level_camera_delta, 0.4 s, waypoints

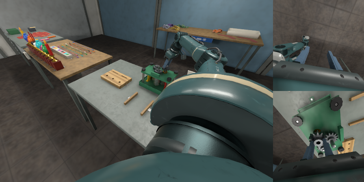R 223 372 716, -20 96 20, -73 -1 -68, 29. L -448 232 -215, 0 100 -1, -80 0 61, 60. Base. Head -52 41. Camera 1381, 0 66 75, 100 0 0

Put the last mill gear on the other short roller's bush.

R500511500500500500472 B500500500
